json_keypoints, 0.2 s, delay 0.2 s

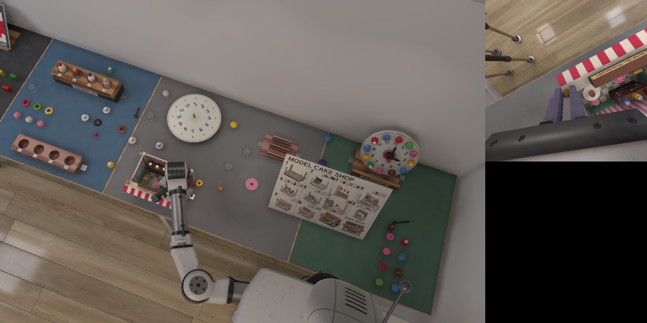R 419 550 160, -17 4 -98, 27 96 0, 13. Base. Camera 99 235 1643, 34 9 -94, 33 -94 3
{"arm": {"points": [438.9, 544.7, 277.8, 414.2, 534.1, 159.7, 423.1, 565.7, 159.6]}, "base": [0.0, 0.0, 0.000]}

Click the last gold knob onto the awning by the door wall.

{"arm": {"points": [438.2, 544.9, 267.0, 415.3, 540.5, 148.9, 420.7, 559.8, 148.8]}}
